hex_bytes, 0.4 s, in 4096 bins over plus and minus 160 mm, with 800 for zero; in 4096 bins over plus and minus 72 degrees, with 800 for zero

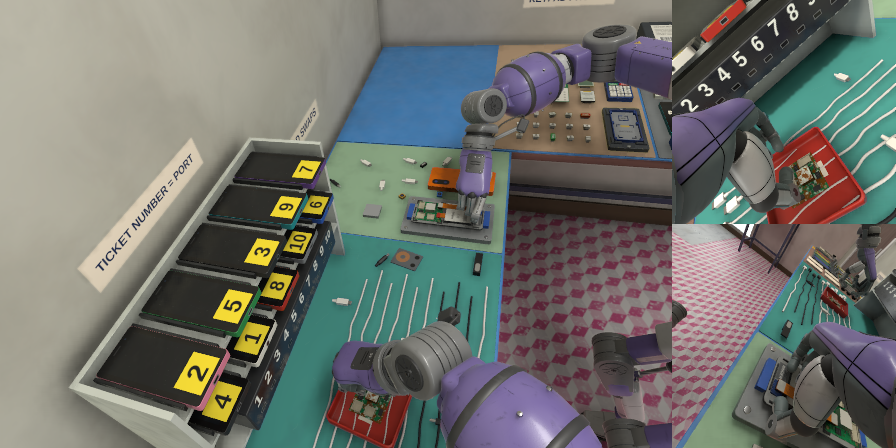R 203 692 663, -1 100 -2, -34 -3 -94, 22, tips 17 21 106, 17 73 108, 6 43 74, -10 41 65. L -50 657 282, 0 100 0, 89 0 -46, 12, tips 18 -28 107, 18 -66 108, 6 -44 74, -10 -40 66. Base. Camera 719, -11 71 69, 99 15 0

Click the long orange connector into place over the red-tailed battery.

7997F47A08077F9A18C6A800800800800800800800800800800800800800800800800800800DFA800800800800800800800800800800800800800800800
